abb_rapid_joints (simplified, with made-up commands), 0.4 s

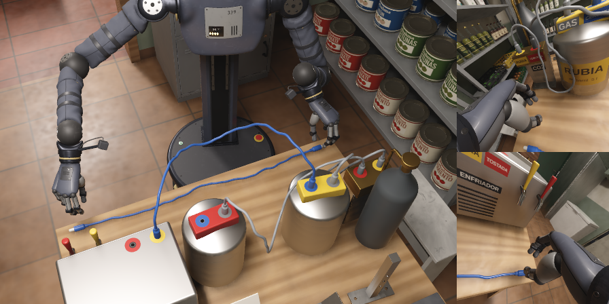R joints 36 58 -29 82 50 -53 26, 638 -471 907, 18 7 -98, 96 -23 16, 28, tips 15 25 124, 24 68 125, 6 68 125, -10 40 66, -21 39 59. L joints 8 23 -10 136 -8 -103 61, 473 285 931, 30 -7 -95, -68 -71 -16, 28, tips 15 -25 125, 24 -68 125, 6 -69 126, -10 -41 66, -21 -39 60. Torso joints 687. Base. Camera 1423 -112 2165, -60 6 -80, 9 100 1
T_ROB_R: MoveAbsJ [36.1,57.9,-28.7,82.1,49.8,-52.7,26.4], v10, fine, tool0;
T_ROB_R: g_MoveTo 27.9;
T_ROB_R: Set_thumb [15.0,25.3,124.4];
T_ROB_R: Set_index [23.7,68.4,125.5];
T_ROB_R: Set_middle [6.2,68.1,125.3];
T_ROB_R: Set_ring [-9.8,40.0,65.8];
T_ROB_R: Set_little [-21.4,39.0,59.3];
T_ROB_L: MoveAbsJ [8.4,23.5,-9.6,135.7,-7.7,-103.1,61.2], v10, fine, tool0;
T_ROB_L: g_MoveTo 28.1;
T_ROB_L: Set_thumb [14.9,-25.3,124.6];
T_ROB_L: Set_index [23.9,-68.3,125.4];
T_ROB_L: Set_middle [6.0,-68.5,125.8];
T_ROB_L: Set_ring [-9.9,-40.6,66.0];
T_ROB_L: Set_little [-21.4,-39.1,59.8];
Set_torso [686.8];
Set_base [0.0,0.0,0.0];

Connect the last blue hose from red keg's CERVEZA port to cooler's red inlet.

T_ROB_R: MoveAbsJ [40.6,56.2,-31.5,67.0,67.1,-51.2,-6.5], v200, fine, tool0;
T_ROB_R: g_MoveTo 28.2;
T_ROB_R: Set_thumb [14.9,24.7,124.4];
T_ROB_R: Set_index [24.6,68.7,125.5];
T_ROB_R: Set_middle [6.2,68.2,125.4];
T_ROB_R: Set_ring [-9.8,40.0,65.6];
T_ROB_R: Set_little [-21.2,39.0,58.7];
T_ROB_L: MoveAbsJ [-7.6,32.7,-4.2,140.7,3.0,-96.1,54.2], v300, fine, tool0;
T_ROB_L: g_MoveTo 28.0;
T_ROB_L: Set_thumb [14.9,-24.6,124.9];
T_ROB_L: Set_middle [6.0,-68.5,125.9];
T_ROB_L: Set_ring [-9.9,-40.6,66.1];
T_ROB_L: Set_little [-21.2,-39.1,59.8];
